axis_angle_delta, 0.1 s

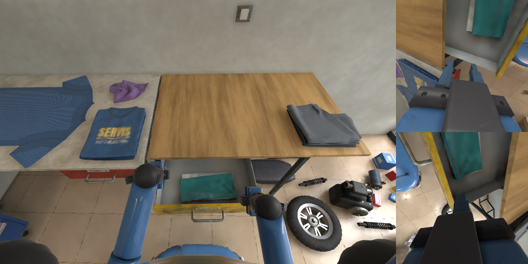R 351 -204 829, 43 0 -90, 90 0 43, 0. L 429 150 880, 44 0 -90, -90 0 -44, 40. Base. Head 0 52. Camera 106 0 1576, 62 0 -79, 0 -100 0

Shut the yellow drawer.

right position: -1.9 -0.5 -0.4; rotation: 0.00 -1.00 0.00 2.5
left position: 0.0 0.0 0.0
base: 0.0 0.0 0.0
head: -0.1 0.0
